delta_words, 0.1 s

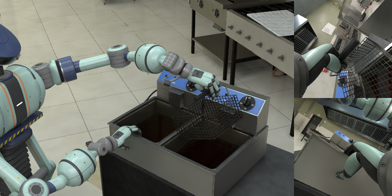R -101 1047 1550, 43 74 51, 49 -67 56, 56, tips 15 11 124, 21 82 125, 4 82 126, -13 83 121. L 242 804 1484, 53 84 15, -72 34 61, 0, tips 16 -44 122, 22 -49 125, 7 -47 123, -11 -43 119. Camera 1153, -1 48 88, 100 3 0

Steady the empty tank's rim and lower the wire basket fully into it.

R left 3 down 3 near 5 tipaway 0 close 14t500499500i500486499m500500499r501492499 L left 2 up 3 near 2 tipaway 0t505465479i496527485m498508495r500501500
